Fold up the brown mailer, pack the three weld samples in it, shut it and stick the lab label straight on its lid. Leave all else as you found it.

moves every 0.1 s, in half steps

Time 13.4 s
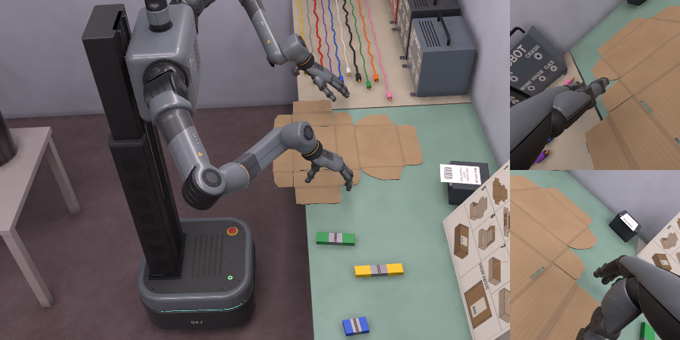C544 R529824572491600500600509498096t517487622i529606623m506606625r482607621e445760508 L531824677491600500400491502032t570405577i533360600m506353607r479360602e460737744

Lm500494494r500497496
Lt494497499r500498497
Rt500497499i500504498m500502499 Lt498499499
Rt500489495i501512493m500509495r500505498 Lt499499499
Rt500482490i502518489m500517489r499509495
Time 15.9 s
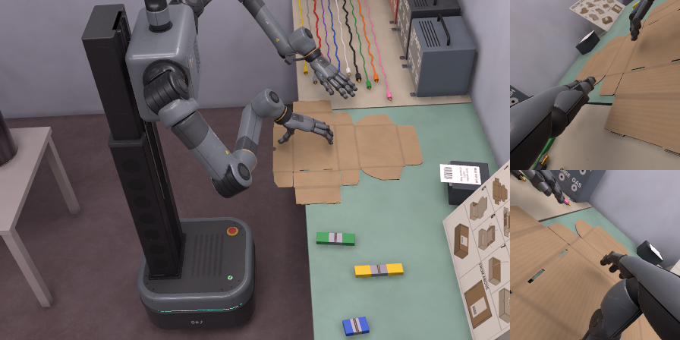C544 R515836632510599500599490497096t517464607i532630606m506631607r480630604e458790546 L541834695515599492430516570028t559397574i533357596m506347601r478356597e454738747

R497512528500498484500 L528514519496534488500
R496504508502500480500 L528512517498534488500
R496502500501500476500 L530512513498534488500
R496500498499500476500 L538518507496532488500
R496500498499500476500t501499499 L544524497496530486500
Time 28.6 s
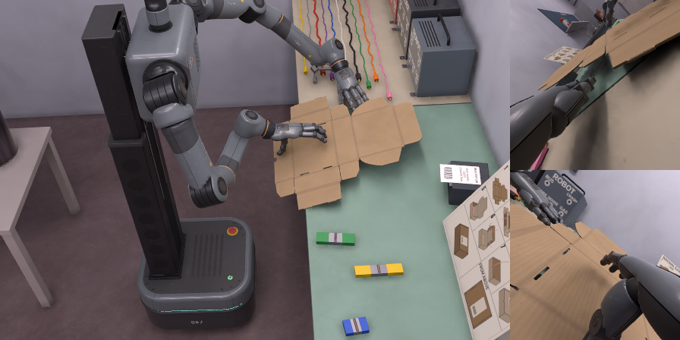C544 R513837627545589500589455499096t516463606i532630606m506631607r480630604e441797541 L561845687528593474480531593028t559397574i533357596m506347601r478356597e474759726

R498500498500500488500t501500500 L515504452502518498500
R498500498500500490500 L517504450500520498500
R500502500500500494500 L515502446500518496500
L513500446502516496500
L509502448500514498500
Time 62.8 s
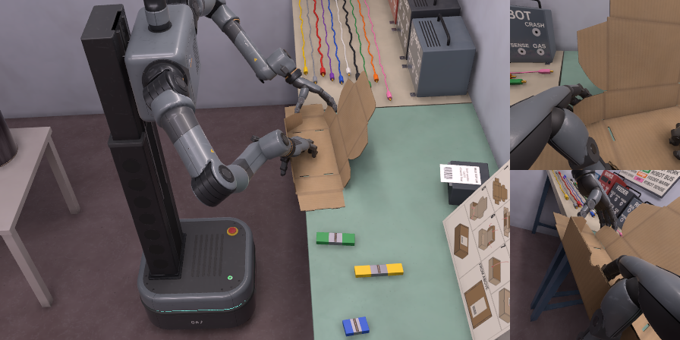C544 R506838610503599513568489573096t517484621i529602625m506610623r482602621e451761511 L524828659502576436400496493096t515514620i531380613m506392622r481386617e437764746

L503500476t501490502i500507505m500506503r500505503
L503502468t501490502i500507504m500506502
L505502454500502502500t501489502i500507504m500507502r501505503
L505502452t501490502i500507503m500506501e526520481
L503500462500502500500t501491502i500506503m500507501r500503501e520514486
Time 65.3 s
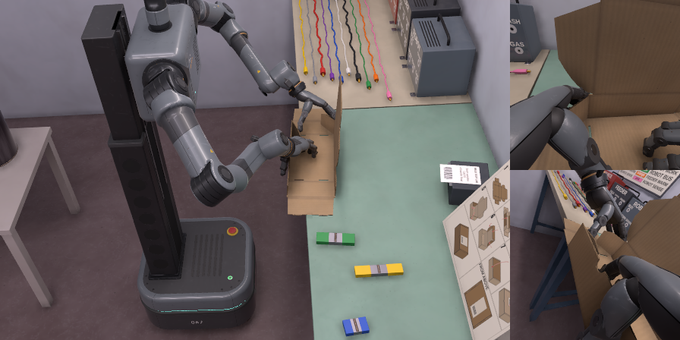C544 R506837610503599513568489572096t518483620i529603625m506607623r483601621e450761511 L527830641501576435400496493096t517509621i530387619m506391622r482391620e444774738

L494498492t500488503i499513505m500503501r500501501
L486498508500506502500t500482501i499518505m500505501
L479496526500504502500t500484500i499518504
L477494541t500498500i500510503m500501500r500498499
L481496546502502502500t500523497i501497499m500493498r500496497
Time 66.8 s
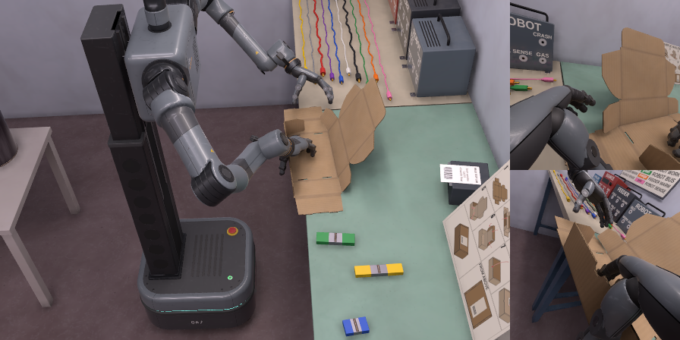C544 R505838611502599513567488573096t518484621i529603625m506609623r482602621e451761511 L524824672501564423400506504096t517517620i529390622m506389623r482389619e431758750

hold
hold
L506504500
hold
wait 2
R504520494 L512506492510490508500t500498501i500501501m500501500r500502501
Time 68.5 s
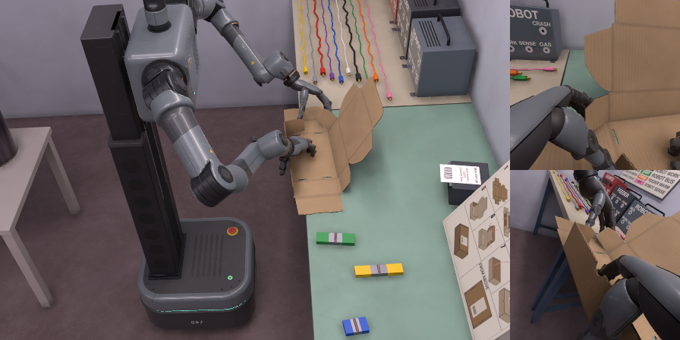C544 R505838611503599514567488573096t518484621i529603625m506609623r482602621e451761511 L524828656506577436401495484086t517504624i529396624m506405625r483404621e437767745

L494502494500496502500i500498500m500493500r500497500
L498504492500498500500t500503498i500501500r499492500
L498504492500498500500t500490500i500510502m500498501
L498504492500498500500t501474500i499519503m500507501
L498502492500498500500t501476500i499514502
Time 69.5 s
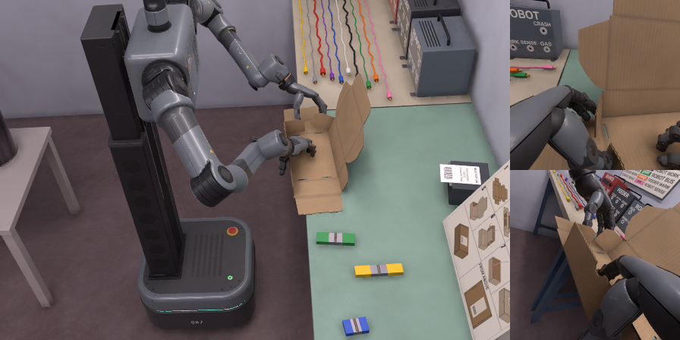C544 R505838611503599514567488573096t518484621i529603625m506609623r482602621e451761511 L521828652508577436402495482067t517494624i527411624m506411625r484410621e434771743

L502504486500506500500i500498499
L502504486500506500500
L502504486
L504502490500504500500
L504502496i500502501
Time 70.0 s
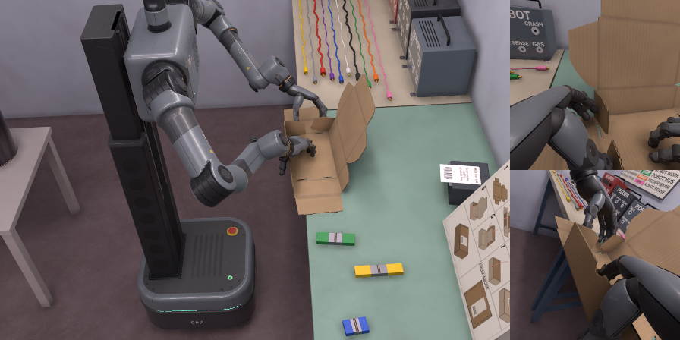C544 R505838611503599514567488573096t518484621i529603625m506609623r482602621e451761511 L520828649506577436401496485070t516496624i528409623m506411625r484411621e436772742

hold
Lt501500500
Li500503501
L504504490
L504504482500498502500
L503502476
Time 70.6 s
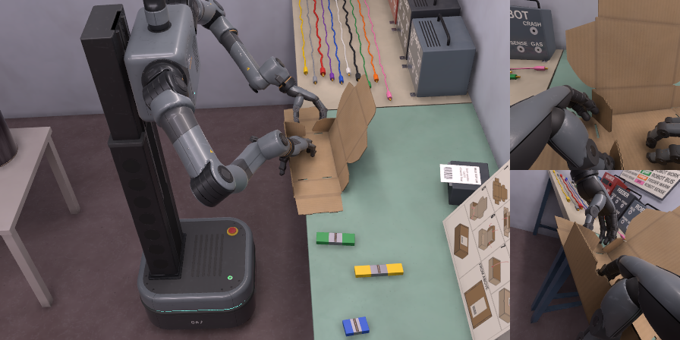C544 R505838611503599514567488573096t518484621i529603625m506609623r482602621e451761511 L520828648506577436401496485069t517496624i527411625m506411625r484411621e436773741

L505502476t500503500i500498500m500497500r500497500
L506502478500500500500t500508500i501492500m500493500r499493500
L506504482t500510500i501491500m500493500e510510490
L506504482t500508499i501492499e510508492
L508504482t501507499i501494499m500497500r500497500e508508492
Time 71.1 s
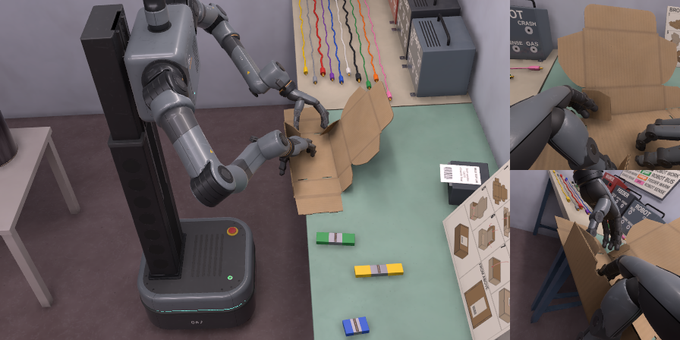C544 R505838611503599514567488573096t518484621i529603625m506609623r482602621e451761511 L520828642507577436401496485085t516505624i528403625m506404625r483404621e438776738

L508504486500502500500t501510497i501493499m500492500r499492500e506508492
L506504492t501511497i501493499m500492500e506504496
L506502492t501509497i501494498e504502498
L506502492500502500500i501494498r500498500e504502496
L506504492t500500501i500501500m500501500e504504496
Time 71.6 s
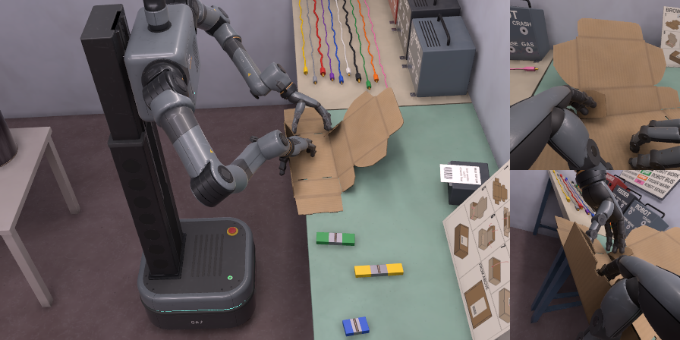C544 R505838611503599514567488573096t518484621i529603625m506609623r482602621e451761511 L521828639506577436401496486096t517515621i529394623m506396625r482396621e440777737

L506504492t500495502i500505502m500502500e506504498
L506504494t500496502i500504502m500499500r500498499e506502498
L506504494500502500500t500500499i500497499m500495498r500495498
L506504494t500506498i501493497m500492498r499494498
L508504494500502500500t500506497m500492498
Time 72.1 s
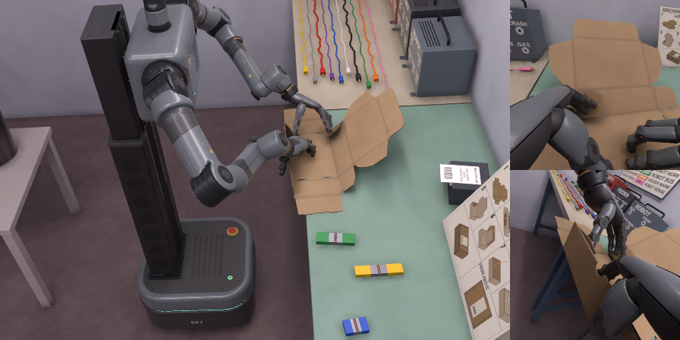C544 R505838611503599514567488573096t518484621i529603625m506609623r482602621e451761511 L521828637506577436401497487096t517513621i529395624m506394624r482391620e441778736

L508506496t500506497m500493498
L506506496t500504497m500495498
L506504496498502502500t500503498r500498499
Lt500503499i500502500m500503501
Lt500487505i499511502m500510502
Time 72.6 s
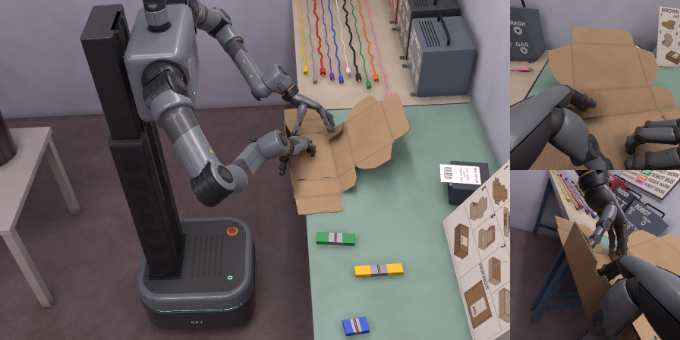C544 R505838611503599514567488573096t518484621i529603625m506609623r482602621e451761511 L522829636506576436401497487096t517519619i529394623m506387621r482390619e442778736

Lt500471508i499519503m500515503
Lt500470506i499514501r500499500
Lt501475501i500503499m500504501
Lt501491499i501493497m500497500
Lt500506498i502488497m500494499
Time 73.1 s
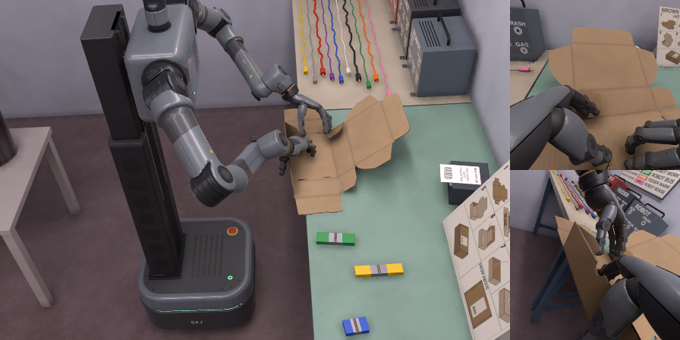C544 R505838611503599514567488573096t518484621i529603625m506609623r482602621e451761511 L522828636506577436401497487062t517484625i527411626m506400624r482390619e442778736

Lt500516499i502487498m500493499
Lt500519498i501489498m500494499
Lt500517498i501492498
Lt500513497i501494498m500497499
Lt500510497
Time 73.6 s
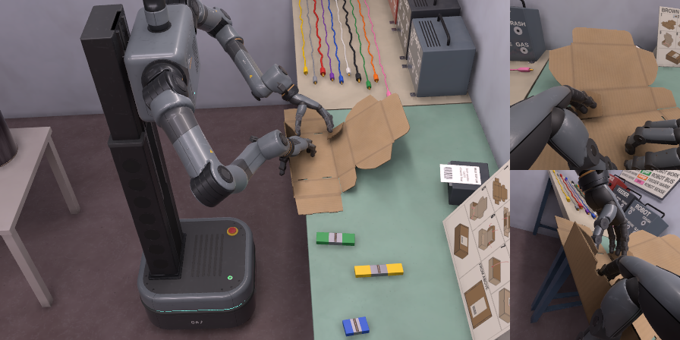C544 R505838611503599514567488573096t518484621i529603625m506609623r482602621e451761511 L522828636506577436401497487096t517506623i529395623m506392623r482390619e442778736

Lt500507498i500497499m500498500
Lt500506499i500498499m500498500
Lt500504499i500498499
Lt500503499
hold
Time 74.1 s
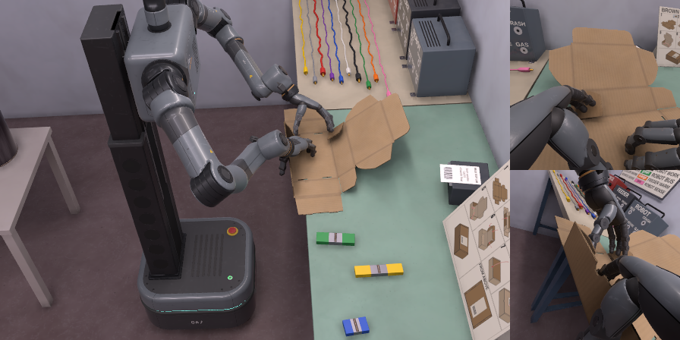C544 R505838611503599514567488573096t518484621i529603625m506609623r482602621e451761511 L522828636506577436401497487096t517513621i529391621m506390623r482390619e442778736

L504506498t500498501i500504502m500506502r500504502
L496504512t500484505i499512505m500509502
L487502530500500502500t500472505i499515504r500500501
L485500542500500504500i499513503m500505500r500498499
L485498544t500493500i500502500m500499500
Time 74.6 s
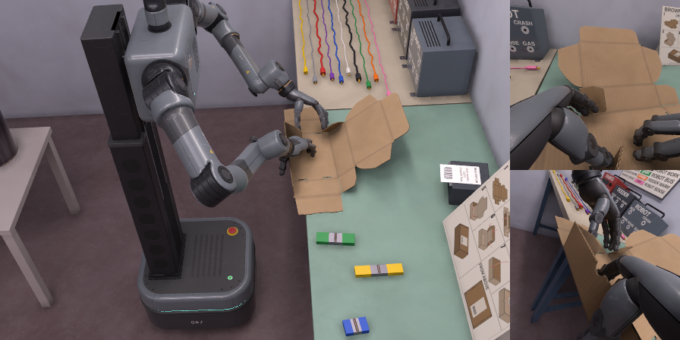C544 R505838611503599514567488573096t518484621i529603625m506609623r482602621e451761511 L519828643505577436401496487069t517488626i528407626m506399625r482391620e438775739

L491500546t500509498i501494498m500496499
L499504548t500515498i501492498
L505500556492504496500t500513498i501493498m500496499
L509492568484508490500t500514497i501492498m500496499r500499500
L510490574478510486500t500515496i501492497m500495499
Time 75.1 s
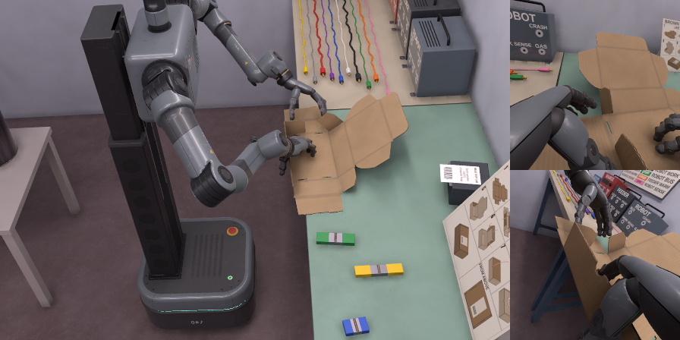C544 R505838611503599514567488573096t518484621i529603625m506609623r482602621e451761511 L518826658505571430400500492096t517507623i529395623m506393623r482390619e429766746

L510488574478512484500i501493498m500496499
L507494552484508488500t500507498
L506500520
hold
Li500501500
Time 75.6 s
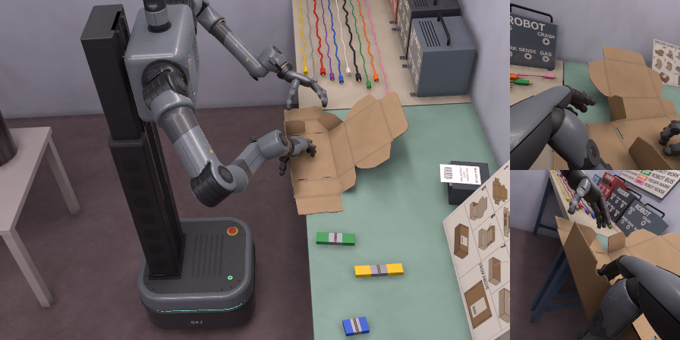C544 R505838611503599514567488573096t518484621i529603625m506609623r482602621e451761511 L519824667507564423400506496096t517516620i530390622m506389623r482390619e422765748

L508502502500500502500
L540502505494500508500
L584504510488500514500
R504524496 L610504508484500516500
L614504504482498516500
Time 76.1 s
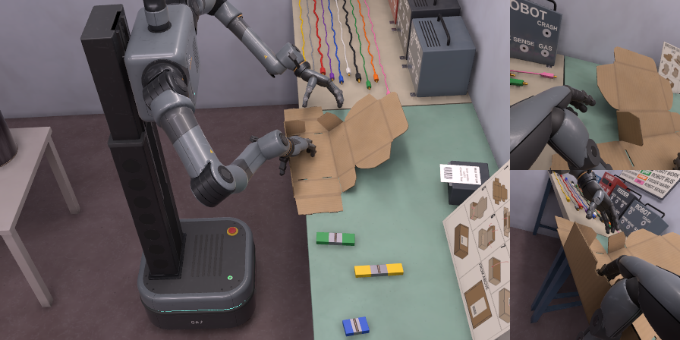C544 R505838611503599514567488573096t518484621i529603625m506609623r482602621e451761511 L536824668500556417400496497096t517516620i529391622m506389623r482390619e438761747

L598506486482500510500e587508464
L577508462482502504500e567530457
L545506445488504502500
L519498440496506500500
L493484456
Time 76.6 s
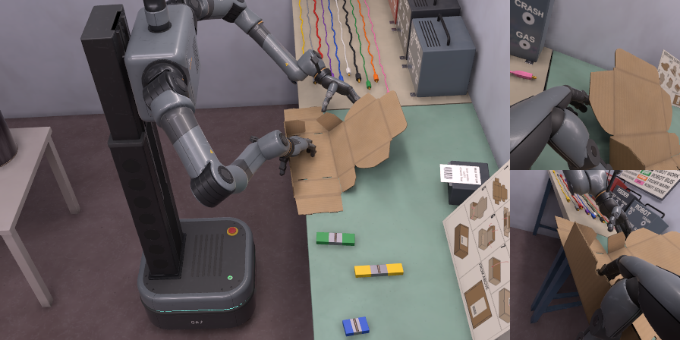C544 R505838611503599514567488573096t518484621i529603625m506609623r482602621e451761511 L548824656495547412400492501096t517516620i529390622m506389623r482390619e456764738

L476468481
L468460497
L464462501
L462466499500502500500
L462470499
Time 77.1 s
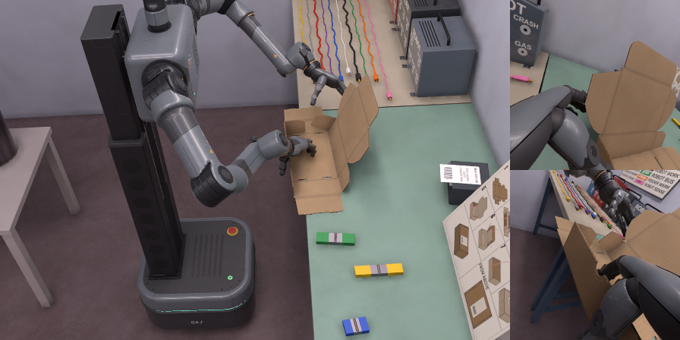C544 R505838611503599514567488573096t518484621i529603625m506609623r482602621e451761511 L539814655496547412400492501096t517516620i529390622m506389623r482390619e449759744

L486488500500498500500
L516512504500494500500
L530522517498494500500
L527524533498496502500
L517520554
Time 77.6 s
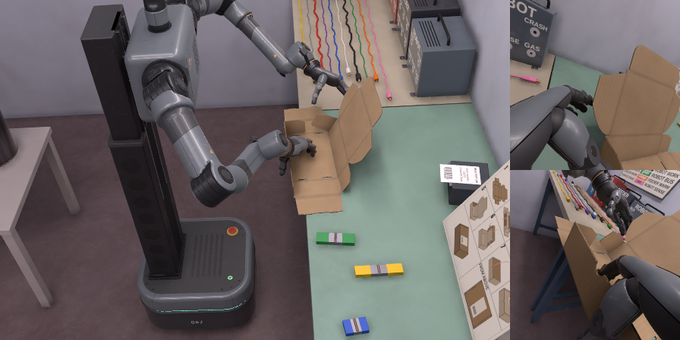C544 R505838611503599514567488573096t518484621i529603625m506609623r482602621e451761511 L541815660499547412400492497096t517516620i529390622m506389623r482390619e447760745

L509518568500498500500
L503514552
hold
hold
hold
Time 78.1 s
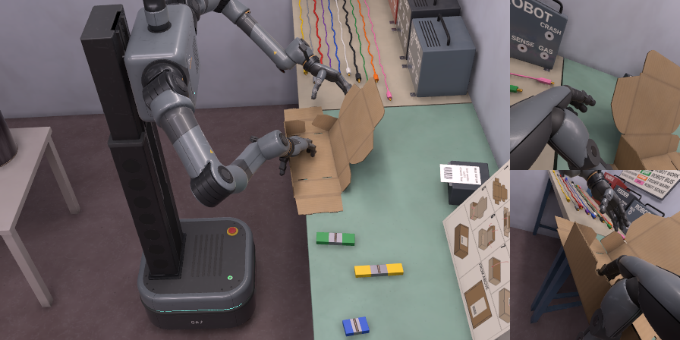C544 R505838611503599514567488573096t518484621i529603625m506609623r482602621e451761511 L541817668500547412400493497096t517516620i529390622m506389623r482390619e445758746

hold
hold
R504524492492496510500 L476506497500510490500
R506524490492492510500 L448510493500520478500
L434512493497522472500
L434512495497522472500
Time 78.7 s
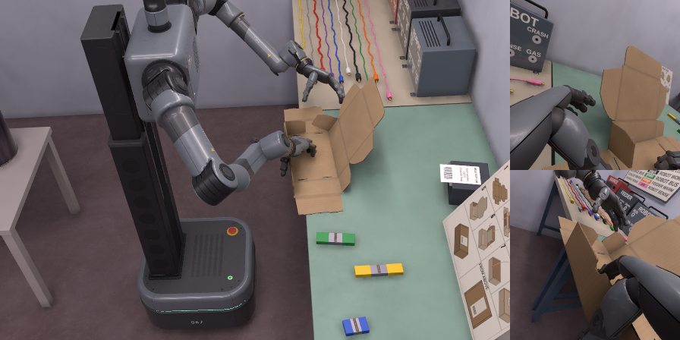C544 R505838610503599513564488576096t518484621i529603625m506609623r483601621e452759511 L531818667496547412401506508096t517516620i529390622m506389623r482390619e438762747

L436510495497518470500
L440508495495516468500t500498501i500502501m500502501r500502501
L442508497495514468500t500495501i500503501m500501500
L444508497495510468500t500498501i500502501m500502501e444530489
L448508497495506466500t500496501i500502500m500501500e442532485
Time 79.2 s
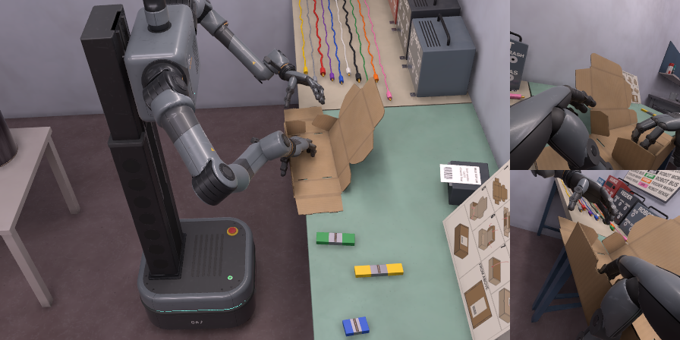C544 R505838610503599513564488576096t518484621i529603625m506609623r483601621e452759511 L513820666498546411409536520096t517513621i529393623m506391623r482391620e423769746

L452508499495504466500t500492502i500504501m500502500e446530483
L456508501495502466500t500501500i500499500m500500501
L460510501497498466500t500499500i500499500
L466510501497494466500t500504499i500500501m500501501r500502501
L468510503497492466500t500503499i500499500m500501500r500501500
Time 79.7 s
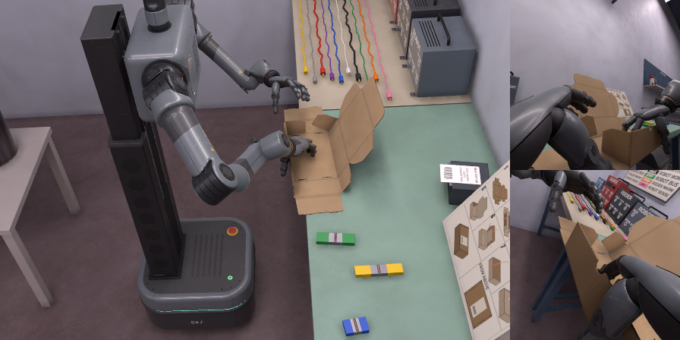C544 R505838610503599513564488576096t518484621i529603625m506609623r483602621e452759511 L501821666514542410426565519096t517511622i529393623m506391624r482392620e408776741

L472514503499490468500i500499500r500499500
L476514503499488468500m500499500r500499500
L480514502499486468500
L480516502501484470500
L484518502501482472500
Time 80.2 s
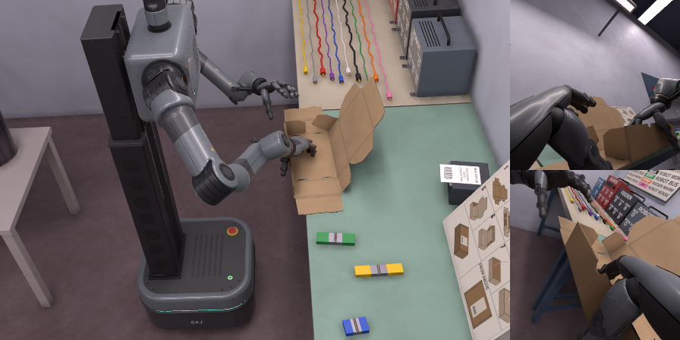C544 R505838610503599513564488576096t518484621i529603625m506609623r483601621e452759511 L494824667537534413448585511096t516514621i529392623m506391624r482392621e396783732

L486518504503480472500
L488518504503478472500
L490520504503478474500
L492520504505476476500
L490520506508476478500
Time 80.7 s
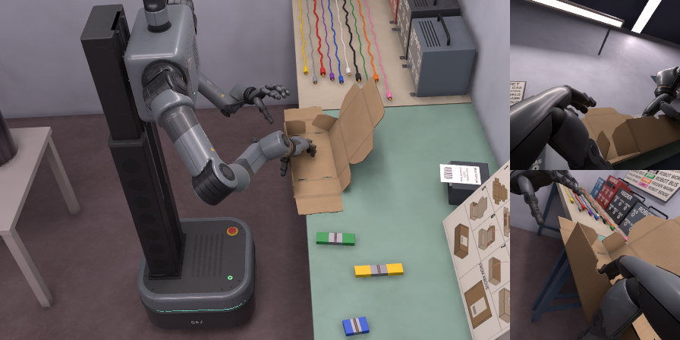C544 R505838610503599513564488576096t518484621i529603625m506609623r483601621e452759511 L491828669559525423468595506096t516515621i529392623m506391624r482392621e389789720

L492522508508474478500
L494522508508472480500
L494522508508472480500
L494522510510472482500
L494522512510472484500
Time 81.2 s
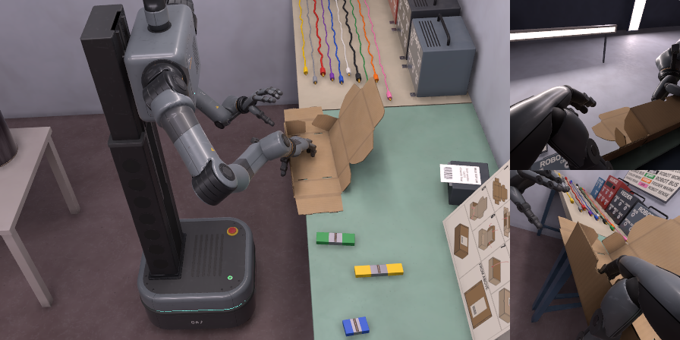C544 R505838610503599513564488576096t518484621i529603625m506609623r483602621e452759511 L488833672581515443487599507096t516515621i529392623m506391624r482392621e384793708

L492522512512470486500
L492520512512470486500
L494522510510470486500t500497501i500504501m500504500r500504500
L502540508506470488500t500495502i499506502m500506500r501506500
L512560508500470492500i500504501
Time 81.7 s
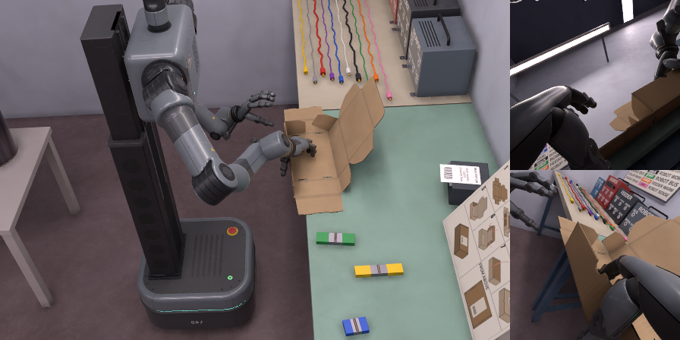C544 R505838610503599513564488576096t518484621i529603625m506609623r482602621e452759511 L486840676596506472499599515096t516512622i529396624m506395624r482395621e384797697

L524584501494472494500i500503501m500506500r500505500e579540466
L534594497490474496500t500496501i499506500m500506500r500505500e610542478
L550564499492482500500t500493501m500506500r500505500e596530480
L562524499496488502500t500491501i499507500m500508501r501507500e562516483
L562496499500492502500t500488500i500505500
